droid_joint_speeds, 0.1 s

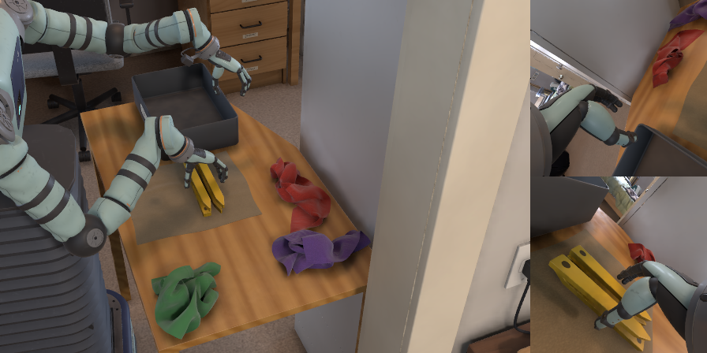R joints 31 12 -34 105 35 -104 70, 481 -46 828, 0 0 -100, 99 14 0, 75, tips 12 -5 105, 18 83 106, 3 83 105. L joints 56 33 -31 97 70 -106 69, 579 122 973, 0 0 -100, -98 21 0, 50, tips 12 -8 104, 18 -71 105, 3 -71 105. Torso joints 254. Base. Camera 367 -1332 1877, 16 76 -63, 98 -20 0

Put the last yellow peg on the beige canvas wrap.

[-0.01, 0.01, -0.03, -0.05, -0.05, 0.09, -0.01, 0.07, 0.000, 0.000, 0.000, 0.000, 0.000, 0.000, 0.000, 0.000, 0.000, 0.00, 0.00, 0.00, 0.00, 0.00, 0.00, 0.00, 0.38, 0.000, 0.000, 0.000, 0.000, 0.000, 0.000, 0.000, 0.000, 0.000, 0.000, 0.000, 0.000, 0.00]
